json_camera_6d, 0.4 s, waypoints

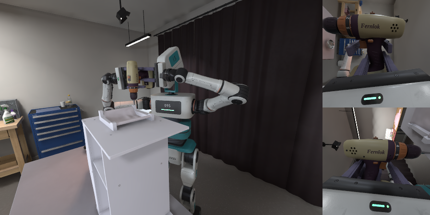R -108 -167 756, 91 6 -41, 8 95 31, 90. L -129 -199 803, -90 -13 42, -6 -91 -41, 47. Base. Camera 703, -3 -98 -22
{"right": {"position": [-0.108, -0.167, 0.756], "rotation": [-0.411, 0.317, -0.855, 0.077, 0.946, 0.314], "gripper": 0.090}, "left": {"position": [-0.129, -0.199, 0.803], "rotation": [-0.438, 0.396, -0.807, -0.063, -0.909, -0.412], "gripper": 0.047}, "base": [0.000, 0.000, 0.000]}

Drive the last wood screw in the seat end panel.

{"right": {"position": [-0.104, -0.168, 0.755], "rotation": [-0.411, 0.317, -0.855, 0.076, 0.946, 0.314], "gripper": 0.090}, "left": {"position": [-0.125, -0.201, 0.801], "rotation": [-0.438, 0.398, -0.806, -0.062, -0.908, -0.415], "gripper": 0.037}, "base": [0.000, 0.000, 0.000]}
